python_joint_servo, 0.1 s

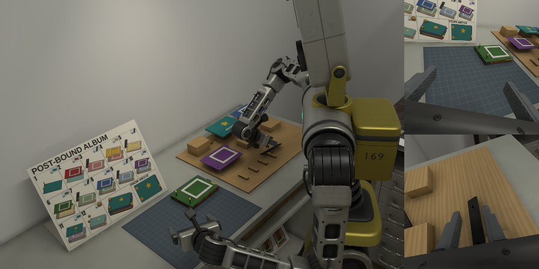R joints 71 66 -116 107 65 -105 0, 229 -454 52, -49 -63 -60, -79 62 0, 34. L joints -4 9 11 114 -110 76 -61, 425 147 126, 50 -78 -37, -84 -54 0, 110. Torso joints 465. Base. Camera 134 1005 973, 22 -83 -51, -97 -21 -8
right.servo_j([1.232, 1.149, -2.018, 1.866, 1.134, -1.835, -0.006])
right.gripper.move(0.034)
left.servo_j([-0.078, 0.151, 0.199, 1.984, -1.923, 1.328, -1.058])
left.gripper.move(0.110)
torso.move(0.465)
base.move(0.000, 0.000, 0.000)

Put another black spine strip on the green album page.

right.servo_j([1.205, 1.123, -2.020, 1.830, 1.127, -1.808, -0.004])
